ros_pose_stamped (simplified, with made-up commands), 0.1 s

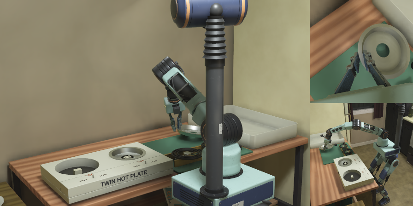R 691 -327 79, 31 -31 -90, -46 -88 14, 13. Base. Camera -1010 1008 741, 79 -56 -24, -58 -81 -3
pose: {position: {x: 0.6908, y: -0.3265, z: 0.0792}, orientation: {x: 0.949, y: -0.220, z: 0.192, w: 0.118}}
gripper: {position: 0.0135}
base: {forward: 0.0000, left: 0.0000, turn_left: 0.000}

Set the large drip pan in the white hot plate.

pose: {position: {x: 0.6903, y: -0.3274, z: 0.0873}, orientation: {x: 0.949, y: -0.216, z: 0.191, w: 0.124}}
gripper: {position: 0.0000}
